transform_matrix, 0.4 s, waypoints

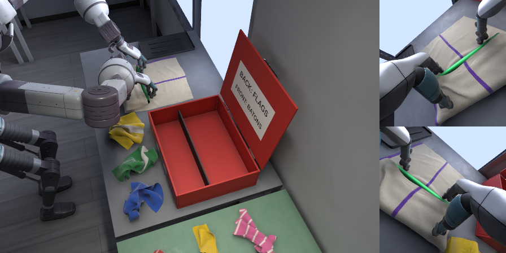R 656 -44 43, -20 -2 -98, 97 9 -20, 100, tips 22 0 155, 30 120 156, 6 121 155. L 659 163 43, -20 3 -98, -98 9 20, 99, tips 21 -2 155, 30 -118 157, 6 -123 154. Base. Camera 527 -1238 1254, 20 59 -78, 95 -32 0
right matrix: -0.096 0.975 -0.202 0.656 0.995 0.095 -0.019 -0.044 0.001 -0.203 -0.979 0.043; gripper: 0.100; thumb: 0.022 0.000 0.155; index: 0.030 0.120 0.156; middle: 0.006 0.121 0.155
left matrix: -0.092 -0.975 -0.201 0.659 -0.996 0.089 0.025 0.163 -0.007 0.202 -0.979 0.043; gripper: 0.099; thumb: 0.021 -0.002 0.155; index: 0.030 -0.118 0.157; middle: 0.006 -0.123 0.154
base: 0.000 0.000 0.000

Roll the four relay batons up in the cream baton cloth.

right matrix: -0.096 0.968 -0.232 0.662 0.995 0.094 -0.020 -0.044 0.002 -0.233 -0.973 0.044; gripper: 0.102; thumb: 0.022 0.001 0.154; index: 0.030 0.123 0.156; middle: 0.006 0.118 0.155
left matrix: -0.090 -0.968 -0.234 0.665 -0.996 0.086 0.031 0.163 -0.010 0.235 -0.972 0.043; gripper: 0.104; thumb: 0.021 0.006 0.153; index: 0.030 -0.126 0.155; middle: 0.006 -0.122 0.154
